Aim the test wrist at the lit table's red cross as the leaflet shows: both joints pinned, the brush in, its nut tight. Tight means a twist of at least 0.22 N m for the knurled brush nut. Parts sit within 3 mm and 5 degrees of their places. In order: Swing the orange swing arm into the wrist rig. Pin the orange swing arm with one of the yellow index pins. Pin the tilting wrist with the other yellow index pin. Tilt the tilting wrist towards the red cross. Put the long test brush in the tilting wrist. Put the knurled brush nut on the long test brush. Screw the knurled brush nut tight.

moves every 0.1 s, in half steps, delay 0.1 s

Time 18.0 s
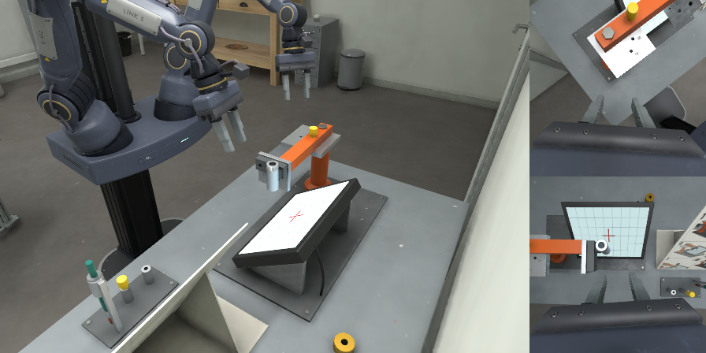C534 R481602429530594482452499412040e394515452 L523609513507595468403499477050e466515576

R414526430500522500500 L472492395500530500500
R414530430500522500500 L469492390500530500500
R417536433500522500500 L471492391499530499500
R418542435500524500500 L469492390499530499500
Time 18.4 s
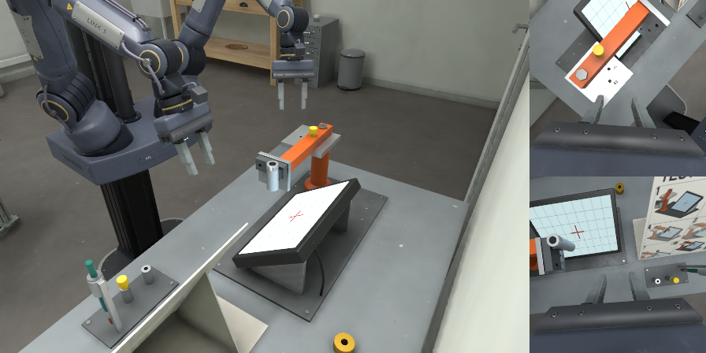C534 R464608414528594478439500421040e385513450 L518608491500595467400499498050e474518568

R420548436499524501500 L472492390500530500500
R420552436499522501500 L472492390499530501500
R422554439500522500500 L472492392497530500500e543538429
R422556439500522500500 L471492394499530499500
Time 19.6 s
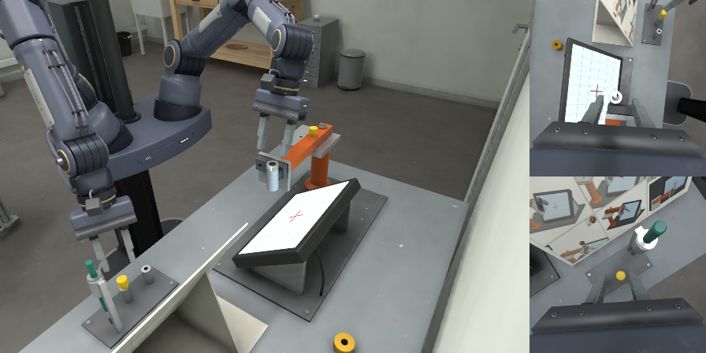C534 R424643381517594470412500453040e386522434 L503606430481594472416499555050e490540522

R496518499 L499516496
R499506501 L499508501500500500500
hold
hold
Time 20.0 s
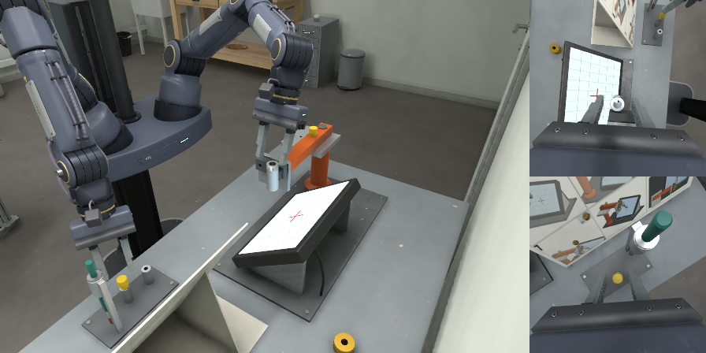C534 R423647380516594470412500453040e389525430 L502609428481594472417499555050e490543519

L500498503
hold
hold
R501498504 L501498504
L503498506
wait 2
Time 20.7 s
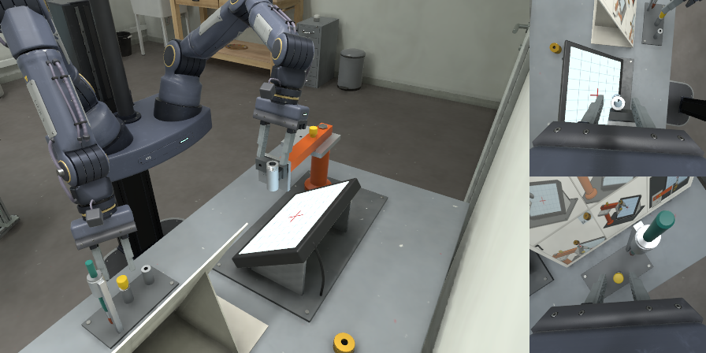C534 R424647380516594470412500453040e389525431 L503609428481594472417499555050e490543519

hold
R500516503 L497520503
R500532503 L497540503499500499500
R499538501497500500500 L497552503
R499532501 L497544503
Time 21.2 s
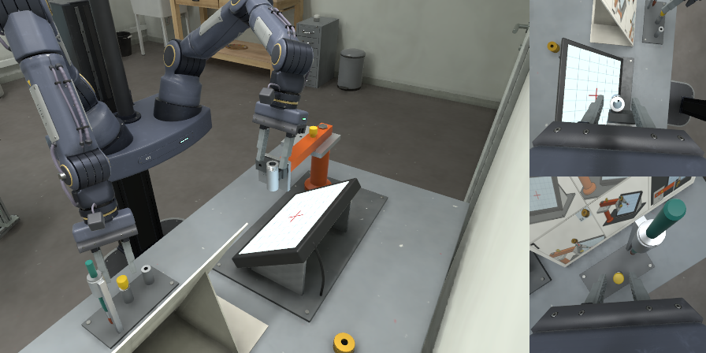C534 R424650380516594470412500453040e391527429 L502614428481594472417500555050e491544519

R499526504 L497534503
R497518503 L500522503
L500510503
hold
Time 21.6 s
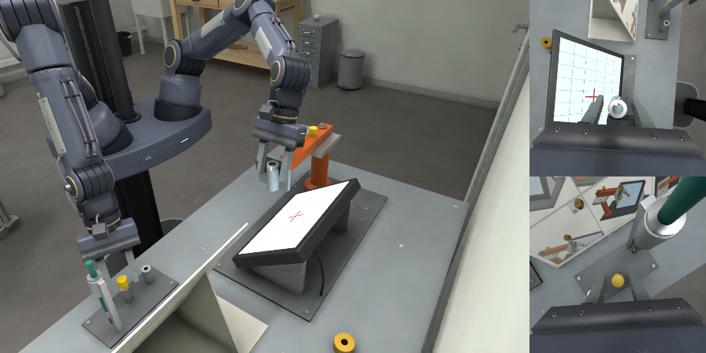C534 R424656380516594469412500453040e396531427 L502621428481594472417500555050e492546518

hold
R500498503500500500460 L499498501500500500460
L499500501500500500460
L499500501500500500460
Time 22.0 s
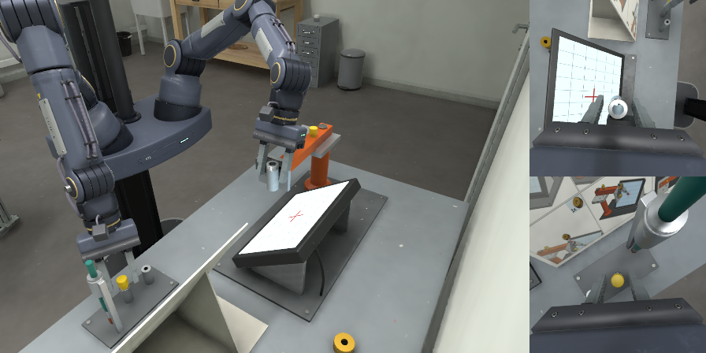C534 R424657380516594469412500453039e396531427 L502622428481594472417500555050e492547518

L499498504500500500460
L499498504500500500466
hold
R499496501 L500498503499500499500
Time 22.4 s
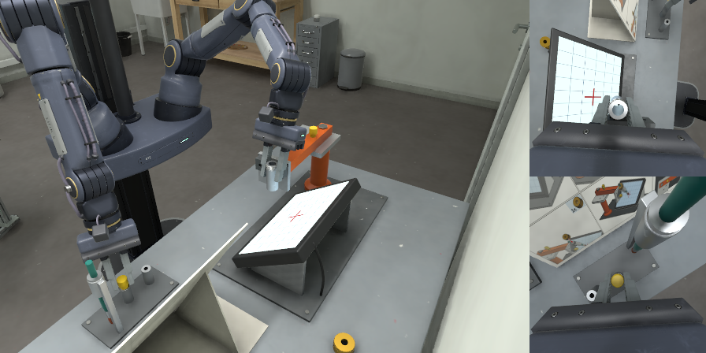C534 R424657380516594469412500453020e396531427 L502622428481594472417500556028e492547518

R499480501 L500498503492500489500
R500462503 L500498503484500479500
R500452503 L500498503480500472500
R500448503 L501498501480500469500
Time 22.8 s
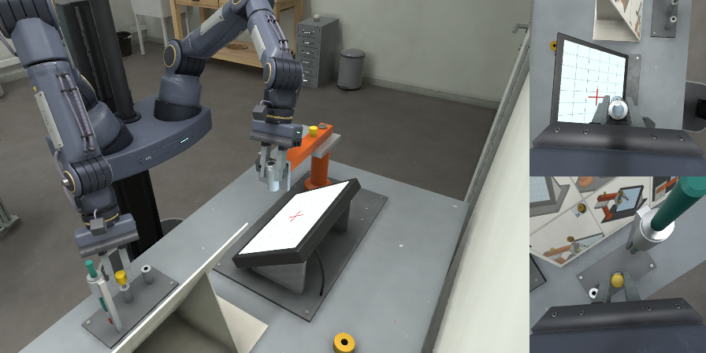C534 R424652380517593469412500453020e394528428 L502622428491593465418512555028e491543521

R500452503 L500498503479500467500
R501460504 L500498503479500467500
R508472514 L500498503479500467500
R517480526 L500498503480498469500
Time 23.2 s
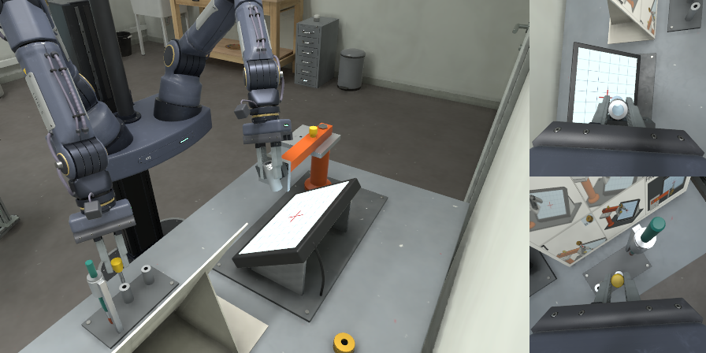C534 R424643381516594469412500453020e388523433 L503622428511587451423539551027e485534525

R520484531 L500498503483500474500
R518484530 L499498504487500479500
R510490518 L500498503493500487500
hold
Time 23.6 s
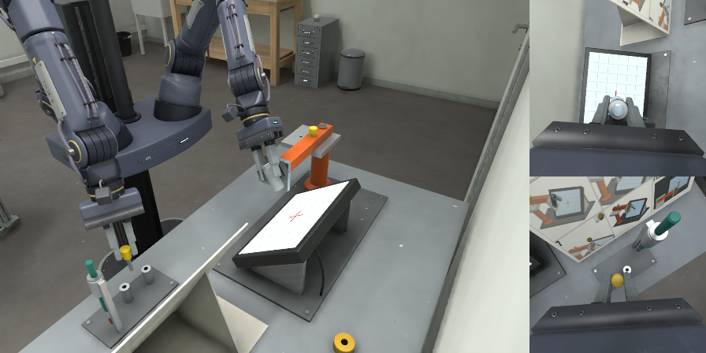C534 R428640386517593469412500453020e390520438 L502622428525577442432557546028e474527522

hold
R500498503 L500498503
R503498506501500499500 L500498503500500500522
R523498517511498489500
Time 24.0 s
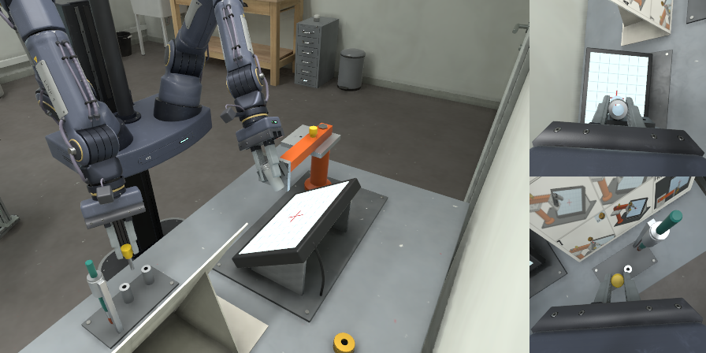C534 R428640386516594469412500453020e390520439 L503622428526577442432557545028e472526521

R542496528523496480500
R552492533528494475500
R556490537531494472500
R556490537530494470500
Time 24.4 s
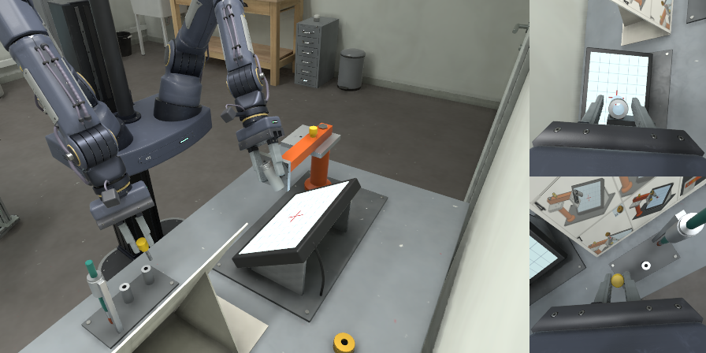C534 R436639392530594484415519452020e381522432 L503622428526577442432557545050e472526521

R556490537530494470500
R556490537531494472500
R558490538531494472500 L496496504
R558488538530494470500 L486478511
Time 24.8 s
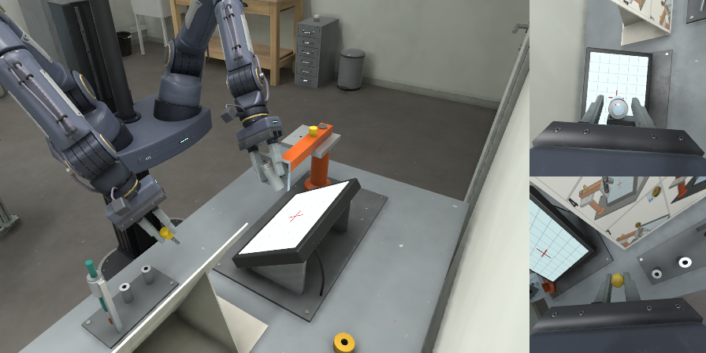C534 R448638399548588506423545456020e372529423 L503622428526577442432557545050e472526521

R558488536530494470500 L477456523500498500500
R555488535530494473500e476566448 L476442544500490506500
R556486537531494472500e479572448 L481440564501482513500
R555486535530494470500 L496452581504476518500
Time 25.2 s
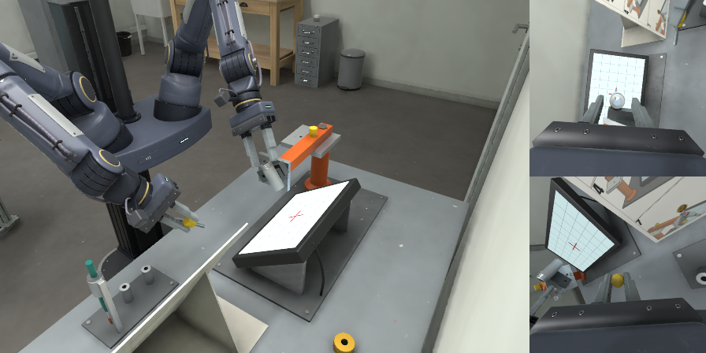C534 R460636406563573526436568465020e367540412 L499613434527578443428556542050e468521527

R555486535530494470500 L510464592504472521500
R552486535530494473500 L522478596506470523500
R552484535530496473500 L527484598504470524500
R554484534530496473500 L532490598504470524500
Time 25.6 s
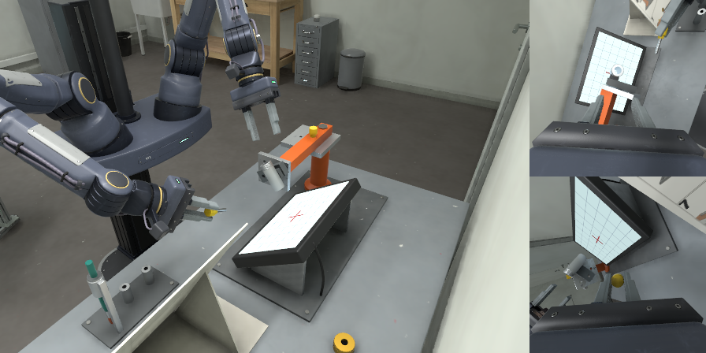C534 R471633413574552543452585479020e365556403 L501606452525583451414543528050e468515543

R552484535531494472500 L532494598504470521500
R551484534530494470500 L534496596504470521500
R548486534528494472500 L534496596506470523500
R545486537528496475500 L535494595504470524500
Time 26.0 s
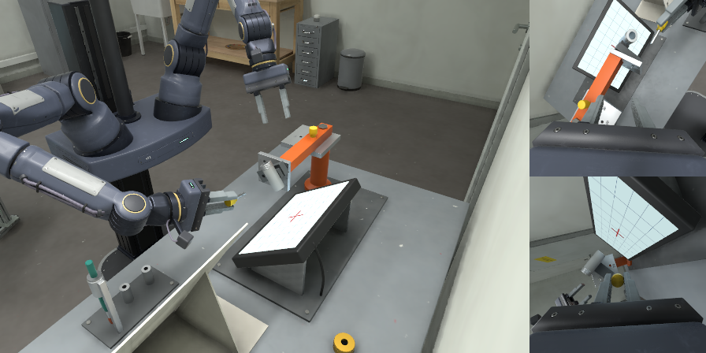C534 R482630420580526554471596498020e367574397 L508605472522588457404528509050e467514557

R541486538524496479500 L535496595504470521500
R531490534514498486500 L534496593504470521500
R520496528 L531496591504470521500
R508498517501500499500 L528494582504474518500
